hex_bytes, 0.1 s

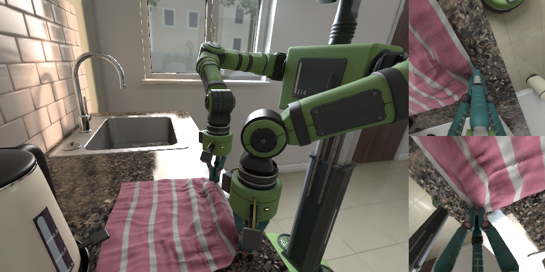R 44 329 514, 0 100 0, -98 0 -22, 7. L 94 329 284, 0 100 0, 97 1 22, 4. Camera 1251, 1 36 93, 100 -4 0

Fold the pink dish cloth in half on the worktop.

7FF7FD7B3800800800EFA8068067B3800800800FFF
